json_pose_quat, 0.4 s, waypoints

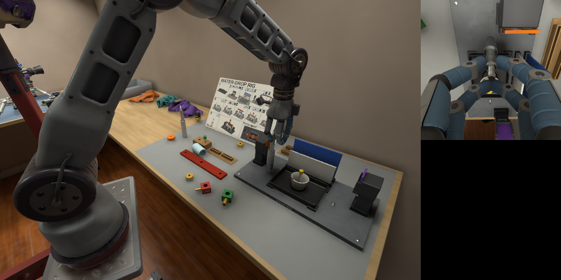R 899 43 941, 2 1 -100, 92 40 2, 8, tips 19 -11 146, 18 13 147, -18 5 145, -18 -5 145. Base. Camera 489 -401 1291, 30 80 -52, 92 -38 -6
{"arm": {"position": [0.899, 0.043, 0.941], "rotation": [0.005, 0.547, 0.837, 0.007], "gripper": 0.008, "thumb": [0.019, -0.011, 0.146], "index": [0.018, 0.013, 0.147], "middle": [-0.018, 0.005, 0.145], "ring": [-0.018, -0.005, 0.145]}, "base": [0.000, 0.000, 0.000]}

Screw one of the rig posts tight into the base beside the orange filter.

{"arm": {"position": [0.880, 0.044, 0.941], "rotation": [0.001, 0.878, 0.479, 0.007], "gripper": 0.000, "thumb": [0.019, 0.009, 0.136], "index": [0.018, -0.020, 0.129], "middle": [-0.018, -0.023, 0.127], "ring": [-0.018, 0.023, 0.127]}}
